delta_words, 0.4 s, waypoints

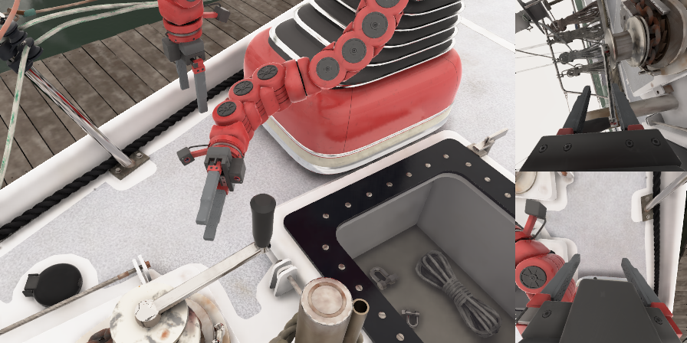R -136 561 752, 0 100 0, -50 0 86, 80. L -88 596 444, -16 10 -98, 13 99 8, 40. Camera 877, 0 73 69, 100 1 0

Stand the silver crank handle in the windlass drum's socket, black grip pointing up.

R right 0 L right 3 up 7 away 8 tipnear 1
